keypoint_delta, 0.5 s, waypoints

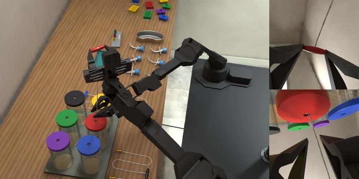R -150 1016 884, -87 37 -34, 37 2 -93, 28. L -108 657 842, -38 -20 90, -92 3 -39, 49. Camera 1241, 1 71 71, 100 -1 0

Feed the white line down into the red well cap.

R498478500501496496497495504 L468527543507495501488495494
